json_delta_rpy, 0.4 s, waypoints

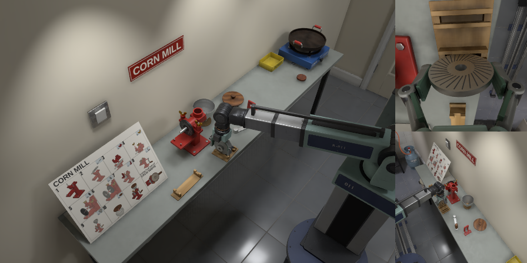R 221 -615 56, 0 0 -100, -5 100 0, 81. Base. Camera 1062 -35 1275, -51 -44 -74, -65 76 0

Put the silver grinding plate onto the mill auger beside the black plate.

{"arm": {"position": {"x": 26.0, "y": 0.0, "z": 163.4}, "rotation": {"roll": -0.1, "pitch": 0.0, "yaw": -1.4}, "grip": 0.74}, "base": {"forward": -0.1, "left": 0.0, "turn_left": 0.0}}
